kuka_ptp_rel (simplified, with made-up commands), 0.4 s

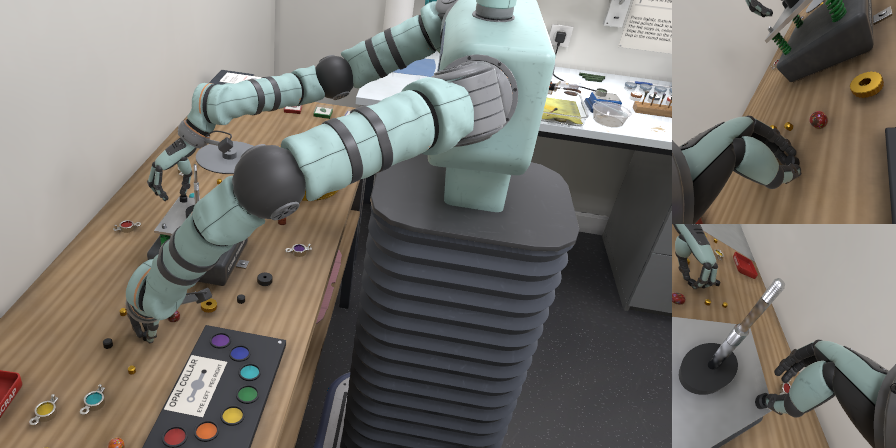R joints 58 8 -47 60 55 -68 36, 563 54 125, -1 -1 -100, 82 57 -1, 25, tips 11 21 104, 20 57 105, 5 58 105. L joints 69 56 -121 67 19 17 67, 508 339 13, 0 0 -100, -77 63 0, 9, tips 13 -27 104, 20 -49 105, 5 -49 105. Torso joints 343. Base. Camera 99 1081 822, 10 -82 -57, -98 -17 7

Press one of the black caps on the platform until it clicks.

R: PTP_REL {A1 0.76, A2 1.95, A3 1.66, A4 6.52, A5 2.27, A6 -7.00, A7 3.95}
R: GRIP(24.9)
L: PTP_REL {A1 -0.09, A2 0.93, A3 0.66, A4 1.50, A5 0.16, A6 -1.03, A7 -0.44}
L: GRIP(0.0)
L: SET_thumb({thumb_x -0.3, thumb_y -2.0, thumb_z -0.6})
